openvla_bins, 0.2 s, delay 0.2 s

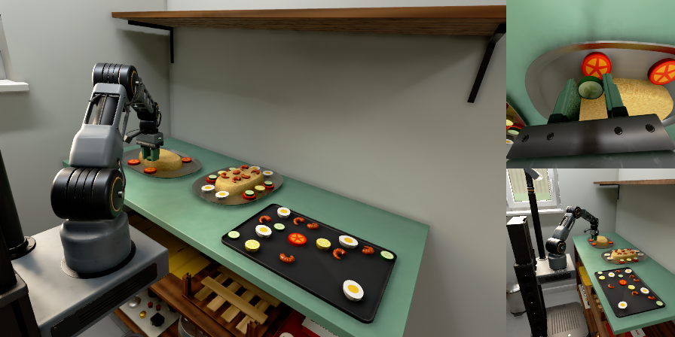R -422 -50 1149, -8 93 37, -92 -21 33, 34. Base. Camera 495, 8 -92 -38

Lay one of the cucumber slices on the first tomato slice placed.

128 128 128 128 128 128 89 128 128 128
